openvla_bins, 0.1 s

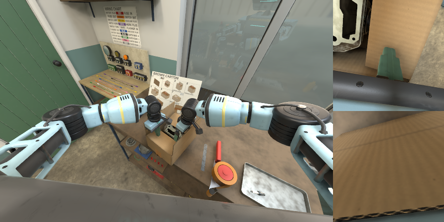R 93 127 647, -8 67 74, -68 51 -53, 110. L -50 132 646, 8 78 62, -66 51 -55, 0. Base. Head 6 43. Camera 659, 0 -73 -68

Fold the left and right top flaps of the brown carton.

126 130 126 128 128 128 254 128 121 122 128 128 128 0 128 128 128 128 128
